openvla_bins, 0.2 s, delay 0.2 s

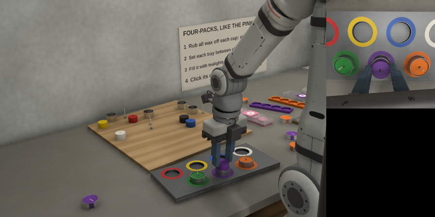R 157 134 977, 0 90 43, 84 -23 48, 34. Base. Camera 529, -6 -94 -35

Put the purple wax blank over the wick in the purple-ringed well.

128 130 129 128 128 128 72 128 128 128
